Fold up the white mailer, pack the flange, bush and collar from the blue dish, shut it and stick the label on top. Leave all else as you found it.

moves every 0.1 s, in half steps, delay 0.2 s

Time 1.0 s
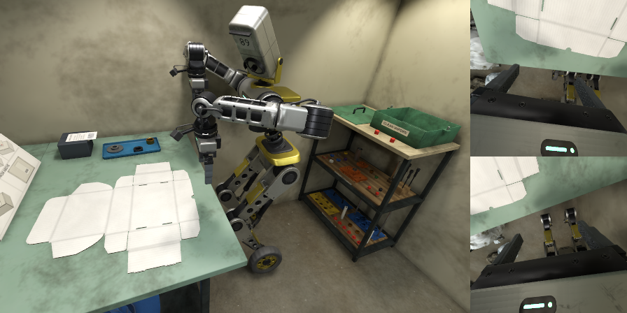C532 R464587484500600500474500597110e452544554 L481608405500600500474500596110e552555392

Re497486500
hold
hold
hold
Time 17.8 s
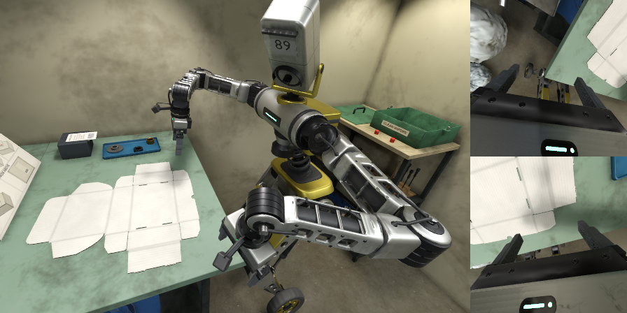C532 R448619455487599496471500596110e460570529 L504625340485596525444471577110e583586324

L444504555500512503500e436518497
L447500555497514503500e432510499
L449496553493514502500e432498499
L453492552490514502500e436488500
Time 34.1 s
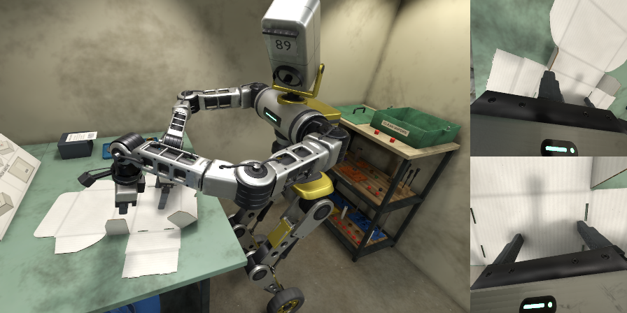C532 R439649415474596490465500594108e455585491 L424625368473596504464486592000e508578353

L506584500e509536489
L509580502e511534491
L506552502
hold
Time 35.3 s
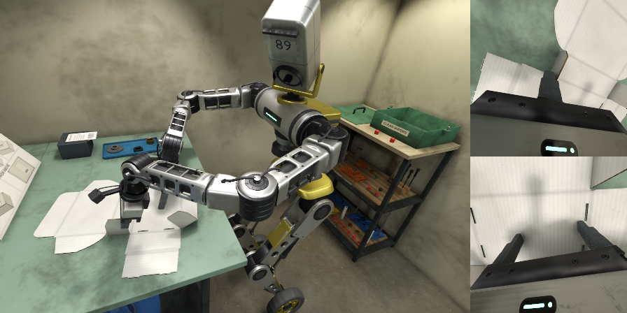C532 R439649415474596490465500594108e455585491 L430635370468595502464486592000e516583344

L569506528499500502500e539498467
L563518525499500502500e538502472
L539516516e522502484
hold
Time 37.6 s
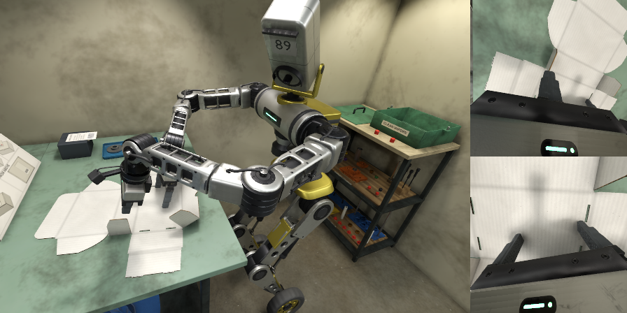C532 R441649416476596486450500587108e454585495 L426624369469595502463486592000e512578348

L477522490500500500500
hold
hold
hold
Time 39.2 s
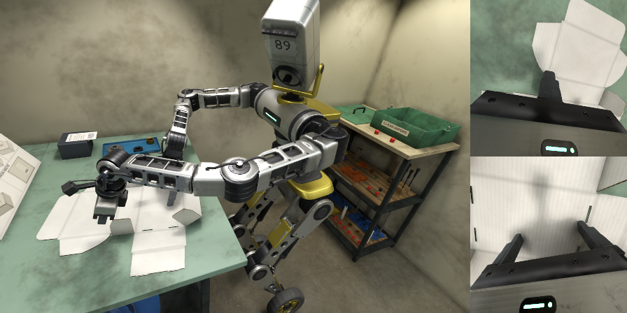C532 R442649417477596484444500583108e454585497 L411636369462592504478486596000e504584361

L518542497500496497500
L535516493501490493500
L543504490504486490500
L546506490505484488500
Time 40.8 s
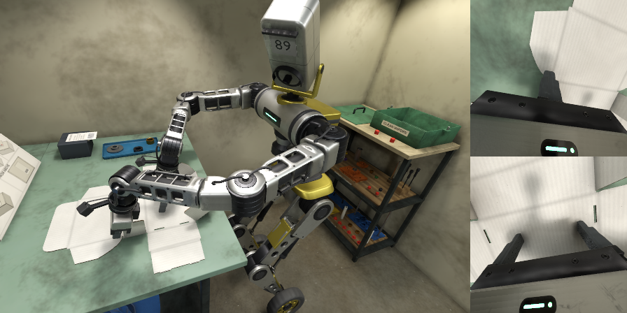C532 R440649410475596491464499593107e455585486 L422644367469595502463486592000e509587353

hold
hold
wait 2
L494504498
L493506496
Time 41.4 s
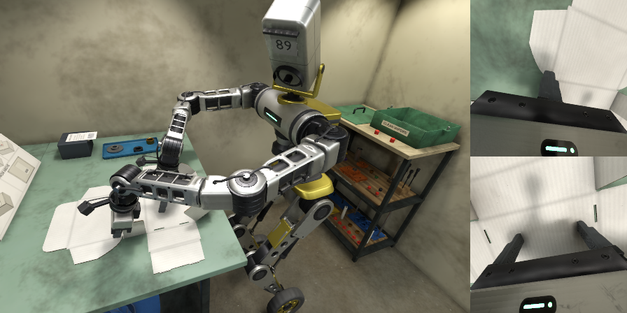C532 R440649411475596491464500593107e455585486 L422644367469595502463486592000e509587353

hold
hold
hold
L506494500500502500500
L513484501
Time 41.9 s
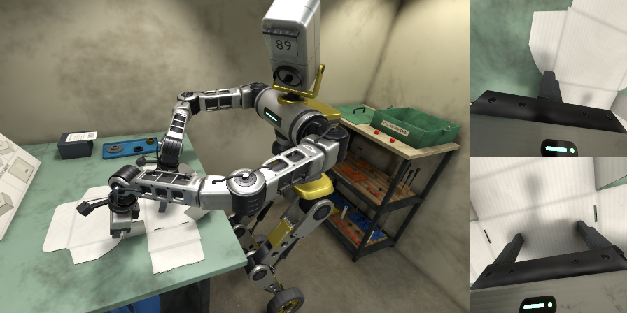C532 R440649411475596491464500593107e455585486 L421644367469595503464486592000e509587354

L517474504
L522470508500500500500
L528468514
L534466513500500500500e523476470
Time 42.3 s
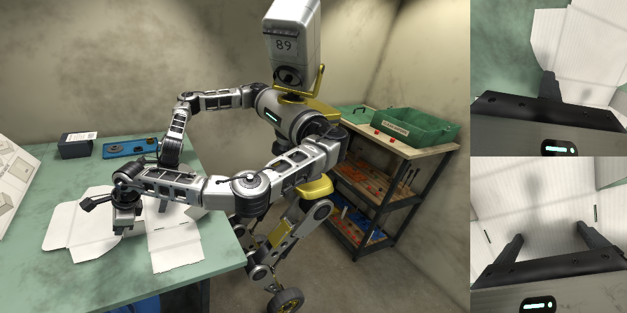C532 R440649411475596491464500593107e455585487 L424640368469595502464486592000e512585349

L544472520500500500500
L554484526500500500500
L563504528
L566520528501500496500
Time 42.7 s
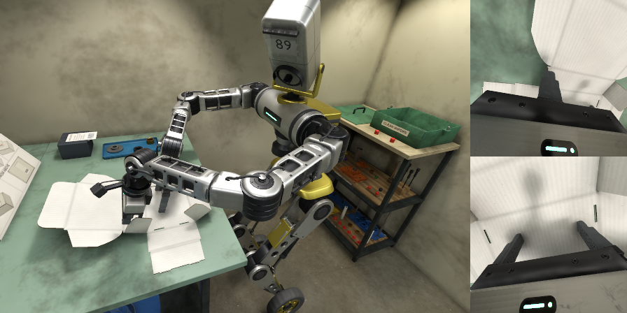C532 R440649411475596491464500593107e455585486 L431630371465594501465486592000e518581342

L564536527501500496500
L557546523500500497500
L534544513
L509534502
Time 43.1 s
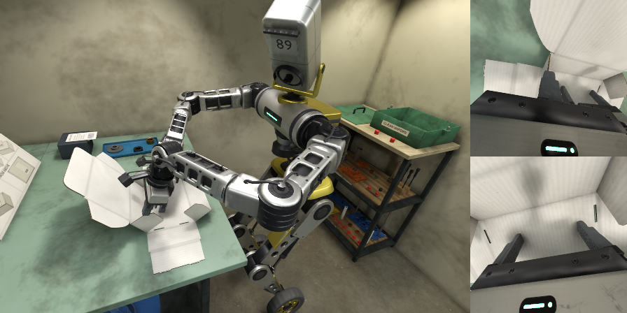C532 R440649411475596490464500593107e455585486 L445630377463593501465485592000e526582336

hold
hold
L507526498
L519528503
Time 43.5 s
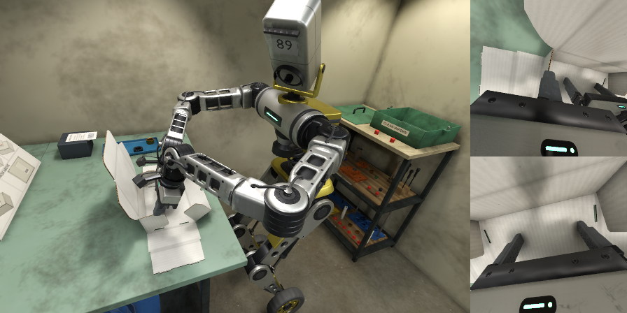C532 R440649411474596490464500593107e455585486 L448632378464593501465486592000e526582336

L517528504
L513526503
L506522500
hold
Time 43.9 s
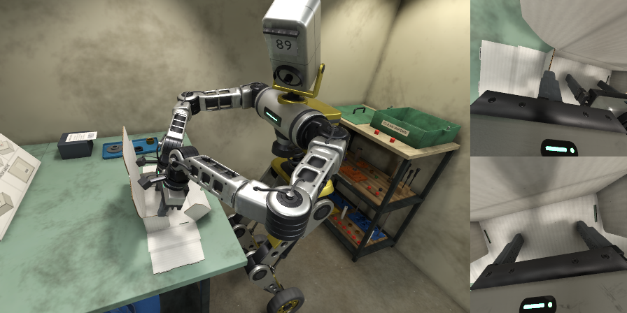C532 R440649411475596491464500593107e455585486 L452635380464593500465486592000e528584334

hold
R506496508505500504493
R517460517503500508472
R527430526497500516500
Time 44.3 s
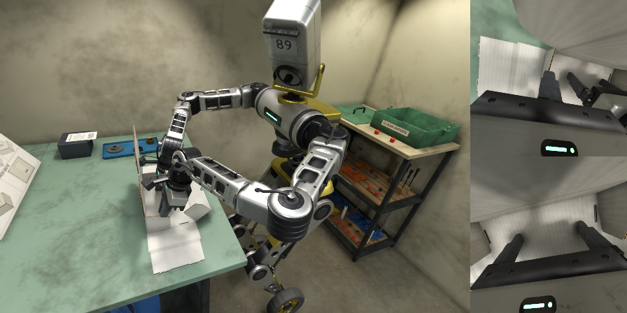C532 R440649411475596491464500593107e455585487 L452635380464593501465486592000e529584334

R538422536490500521483
R540430545489502522500
R536436553489502525494
R529450565489500528500e500468561
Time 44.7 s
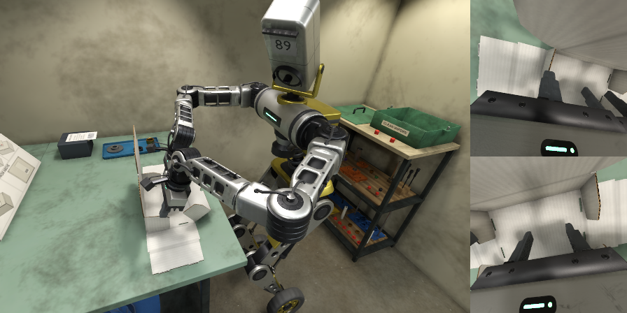C532 R447635417463592487464499593062e454577496 L452635379464593501465486592000e529584334

R518466577488500529500
R507492580488500529500
R498516572491500526500
R493550542494500516500
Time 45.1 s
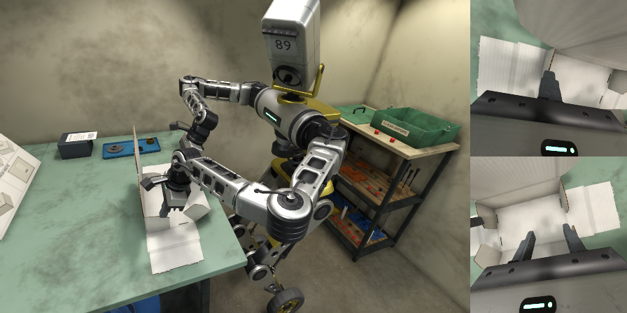C532 R452626432445581479465501594056e455574511 L452635379464593501465486592000e529584334

R487576512e503538508
R484588497502500501500
R484582494
R490552496
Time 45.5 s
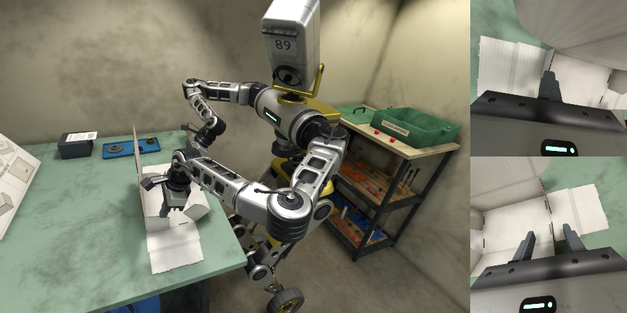C532 R451637439437574476465501594056e456581516 L452635379464593501465486592000e529584334

R490518496
R461492484
R427482471e497478495
R423490470e496482489
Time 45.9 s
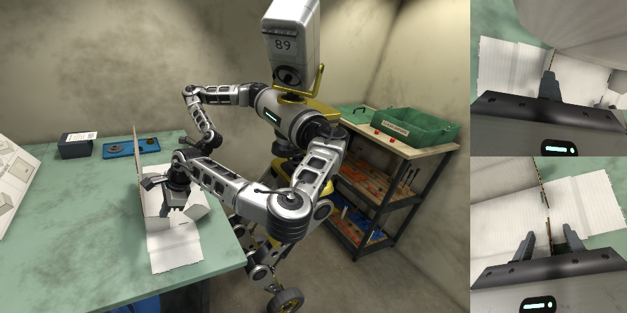C532 R448646438437574476464500593056e456585515 L452635379464593501465486592000e529584334

R434506475e496490489
R446524480 L500516500
R452536485
R472536492500500500460
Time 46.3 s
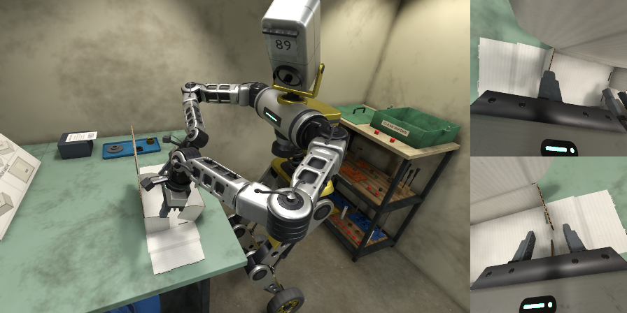C532 R433644432437574476465500593056e455582512 L452635379464593500465486592000e529584334

R493528499500500500460
R503520503499500502460
R505518504500500503480
hold
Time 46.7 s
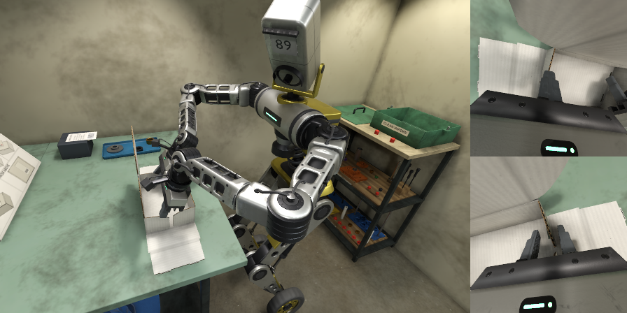C532 R427646430438575477465500594013e455583511 L452635379463593500465486592000e528584334

hold
hold
hold
L507484485501500496513e509484492
L516458466501500496530e523468483
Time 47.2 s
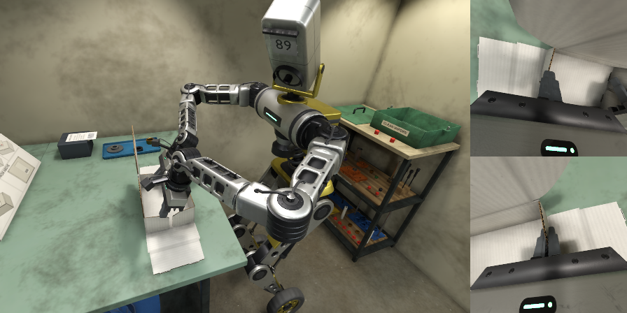C532 R427646430438575476465500594003e455583511 L452635379463593500465486592000e528584334

L524454444500500494500e537470476
L534476427501500487500
L537500418501500480500
L538516416500500476500
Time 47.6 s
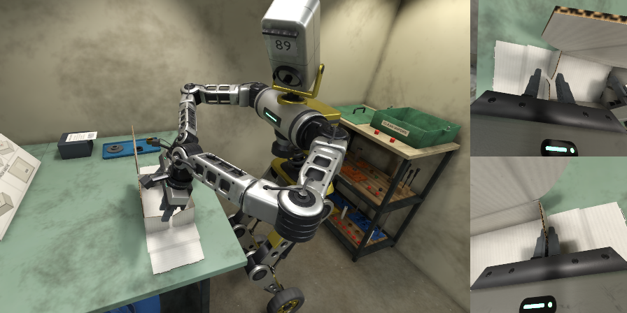C532 R427646430438575476465500594003e455583511 L457628371467594500464487592030e536579330

L537524418498502472500
L537526418499500470500
L538526416499500470500
L536524422500500473500
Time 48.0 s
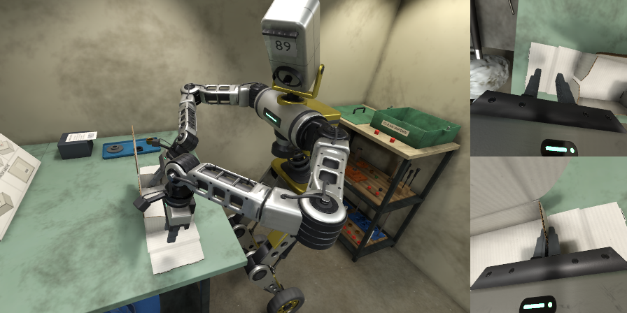C532 R427646430438575476465500594003e455583511 L465631353485599501463494593030e541579327

L522516453499500483500
hold
hold
L497500500
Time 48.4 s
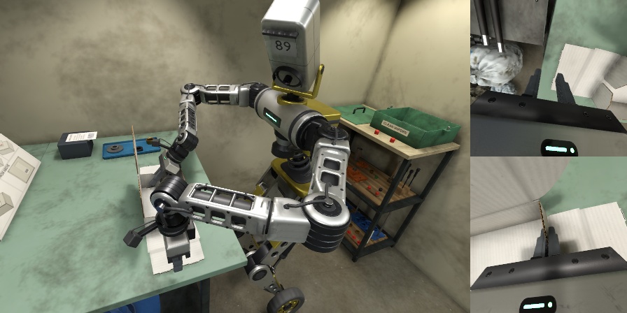C532 R427646430438575476465500594003e455583511 L471635340500600501462499593030e542580327

R505520504499500502500 L498504499
R505520504496500499500 L500526497e500502500
R505520504493500499500 L500548497
R505520504491500498500 L498558496
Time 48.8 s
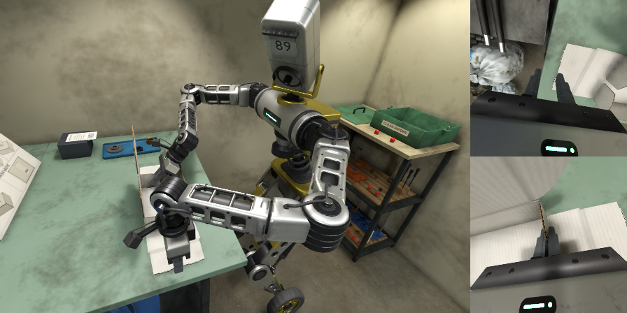C532 R427646430438575476465501594003e455583512 L471636340500600500462500593030e542580327

R505520504490500496500 L500558497
L499544502
L496526507
L494510510
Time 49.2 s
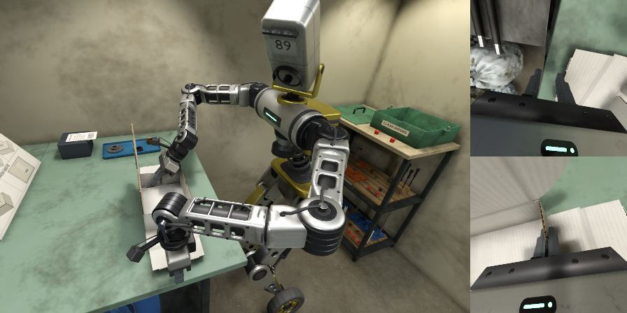C532 R427646430440575472465507593003e455583514 L471647339500600500462500593030e541584328

L492502512
L495500509
hold
hold
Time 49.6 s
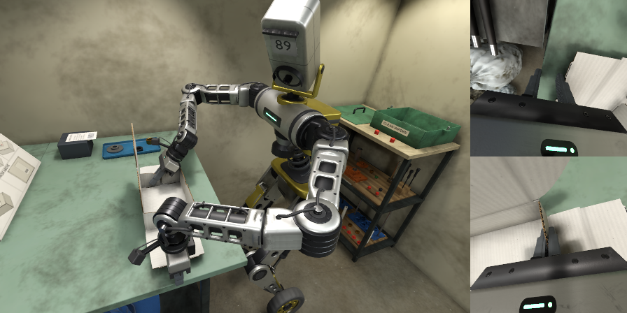C532 R427646430440575472465507593003e455583514 L470649341500600500462500593029e540585328

R506520502503500503500 L498496506507500504500
R506520502507500504500 L495490512516500506500
R506520502509500505500 L491482519523500510500
R506520502509500505500 L488476526529500512500
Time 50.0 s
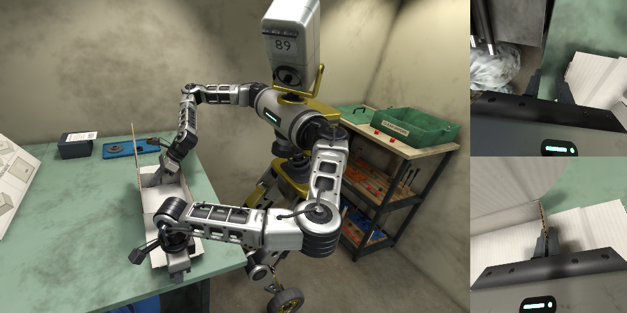C532 R427646430439575474465504593003e455583513 L470648342498600505462495592029e542585328

L483464538531502513500
L481456547532502512500
R505520504 L477454554532500512500
L477454557531500513500e501494498
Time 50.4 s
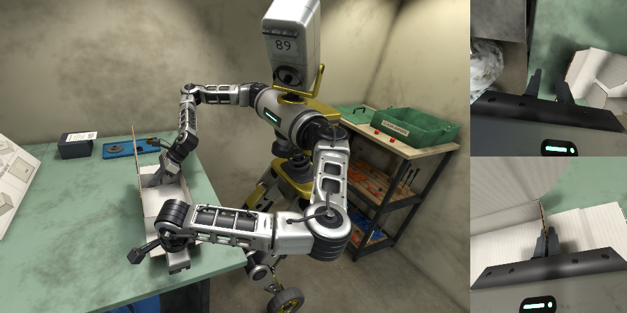C532 R427646430438575476465500593003e455583511 L467641349489596526464472589029e545585327

L478452553525500511500
L482452545516500506521
L479458548509500502500
L476466556504500501539
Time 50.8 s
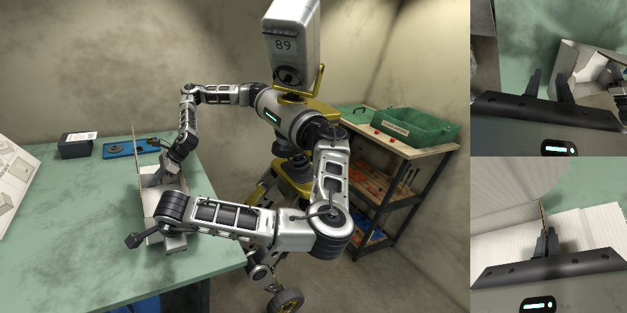C532 R427646430438575476464500593003e455583511 L463631359483589542466454582037e544584327

L473480561
L472494563
L472508563496498502500
L474520560493496505500
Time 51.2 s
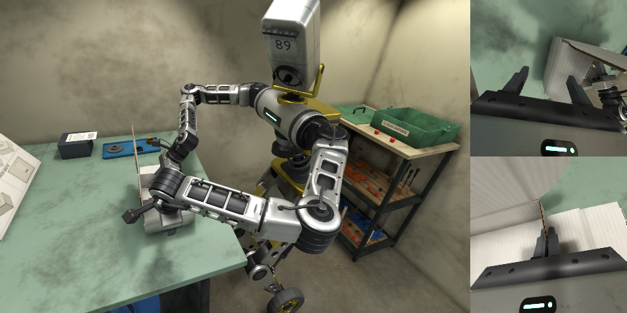C532 R427646430438574476464500593003e455583511 L458626372482588544467453582076e537583329

L481532547490494512500
R505520504502500501500 L487540534487490518500
L492542522483488520500e508506497
L494542513479490519486e500498500
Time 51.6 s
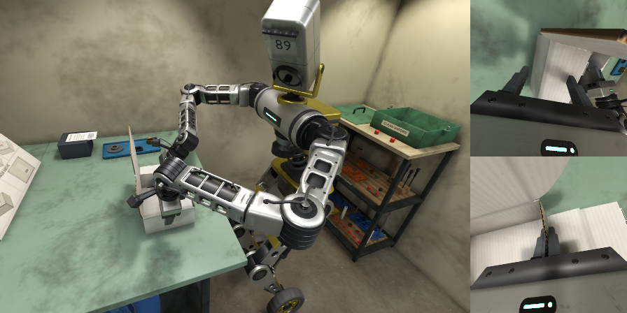C532 R427646430437574476465500594003e455583511 L454632382472589536466456583076e534585331

L494538510471492512500e486496507
L496534507466494505479
L499532504464494505500
L501534498464494508490
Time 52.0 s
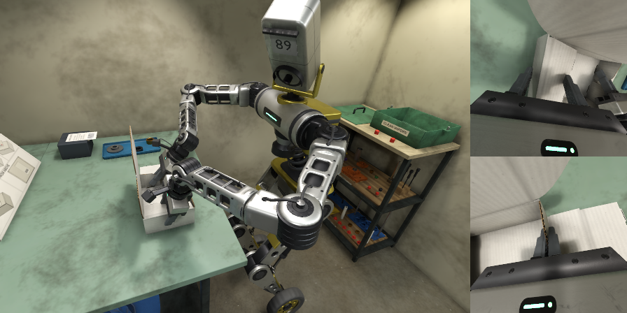C532 R427646430437574476465500594003e455583511 L453639384462591516464470588049e531585333

L504534490465496510485
L502534491468498509490
L504526490471498509490
L504514490477500509469
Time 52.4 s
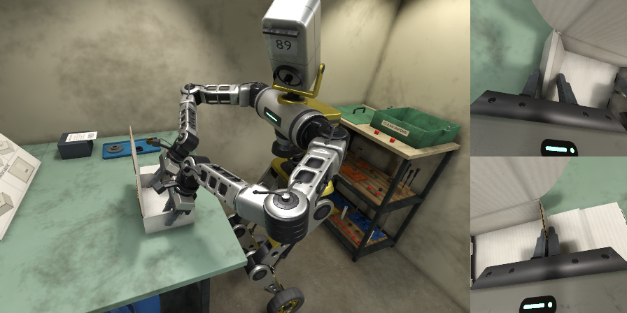C532 R427646430437574476465500594003e455583511 L454644383454588490462491592031e527585336

L505506488
L505502485496500499500
L505498485
L505496485
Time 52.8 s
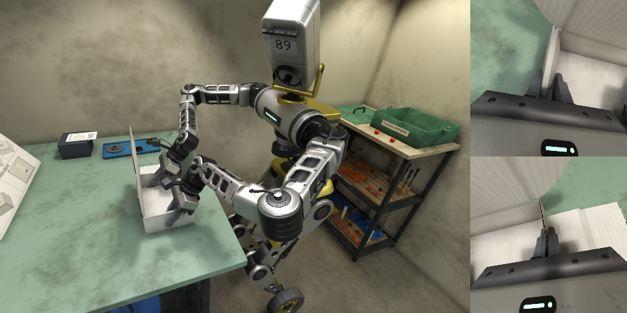C532 R427646430437574476464500593003e455583511 L454644382449584482463498593024e526586336

L503494487
L499496492
L498496496497500497500
hold
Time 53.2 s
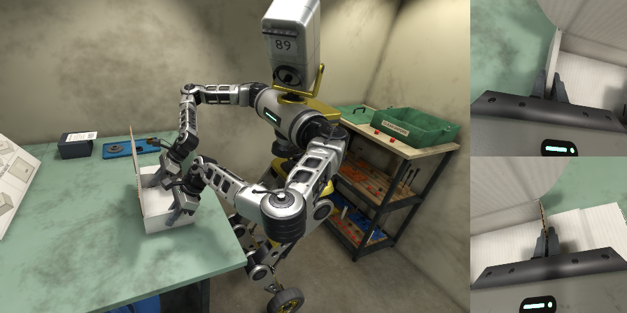C532 R428646430437574476464500593003e455583511 L455643380450585481462499593009e527585336

hold
hold
L498514499500500506505
L500528500496500510500
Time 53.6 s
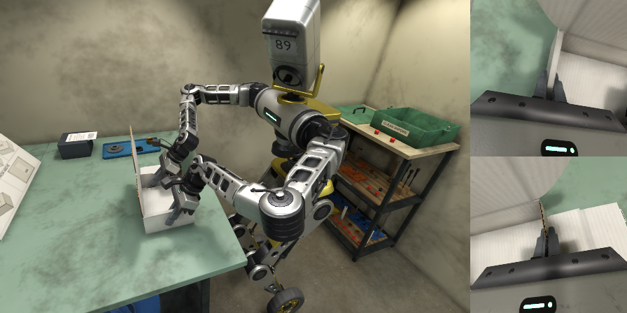C532 R428646430437574476464500593003e455583511 L455643380451585479462500593009e526585336

L500536500496500510500
L502544501499500504500e502516501
L502544501502500501505
L502540501
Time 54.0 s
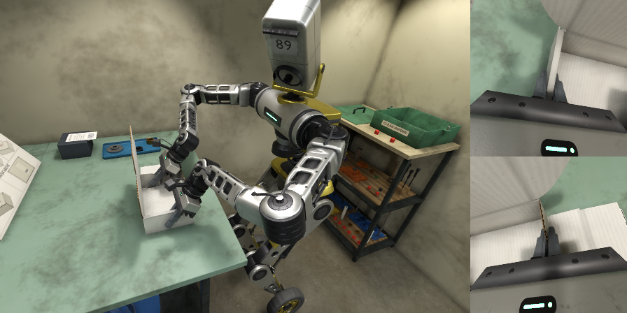C532 R427646430437574476465500594003e455583511 L454646380445581478463500593010e527587336

hold
L500538500
L500536500
hold
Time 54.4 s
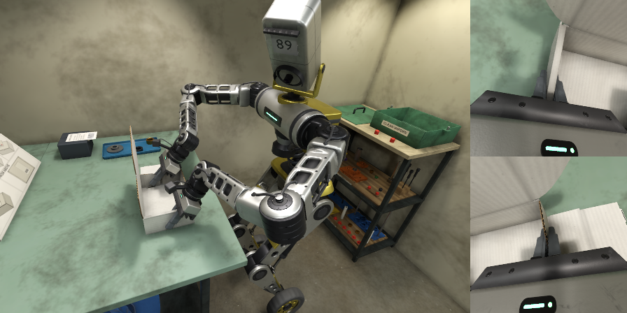C532 R428646430437574476465500594003e455583511 L454647380446581478462500593010e527587336

R502520504502500501538 L500534500499500502490
R502516504 L498522499
R506504505 L496510499
R521466510e499476513 L496506499
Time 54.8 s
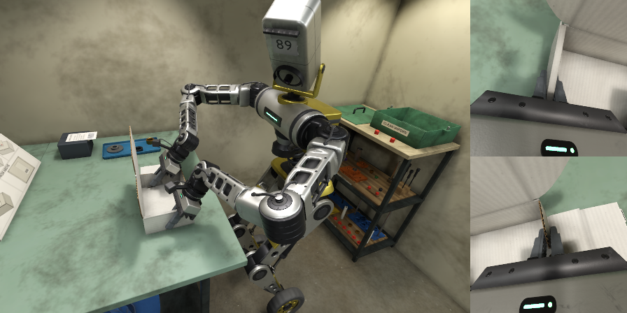C532 R427646430437575477465499594040e455583511 L454647380446581478462500593009e527587336

R532430518499500502500e501458520
R527416526502500491500
R517430538507500482495
R500454545511498475500
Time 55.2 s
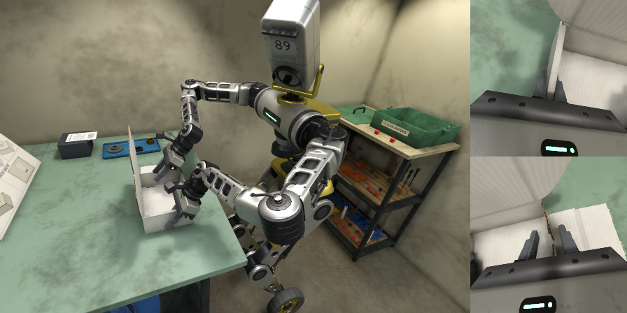C532 R432634434439576478465500594041e455576515 L454647380446581479463500593009e527587336

R489474549512498468492
R484482549513498464500
R482486551515498465500
R478494555513500466500
